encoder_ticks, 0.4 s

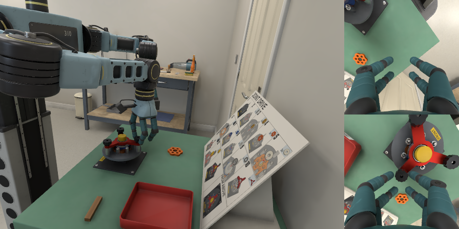R joints 82 21 -92 97 -98 86 119, 434 -20 98, 0 0 -100, -74 67 0, 30, tips 18 -23 131, 19 23 131, -19 15 129, -19 -15 129. L joints 86 58 -89 129 -94 89 -151, 366 177 142, 0 0 -100, -75 66 0, 33, tips 19 24 131, 19 -24 131, -19 -24 131, -19 24 131. Torso joints 734. Base. Camera 647 -583 403, -20 92 -34, 97 24 9
2983,2289,999,3153,933,3026,3400,30,18,-23,131,19,23,131,-19,15,129,-19,-15,129,3022,2712,1032,3520,981,3063,334,33,19,24,131,19,-24,131,-19,-24,131,-19,24,131,734,0,0,2048

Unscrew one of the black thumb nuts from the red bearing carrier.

2961,2313,1024,3156,914,3044,3915,17,18,-15,129,19,11,128,-19,10,127,-19,-10,127,3022,2712,1032,3519,982,3063,334,33,19,25,131,19,-25,131,-19,-25,131,-19,25,131,734,0,0,2048
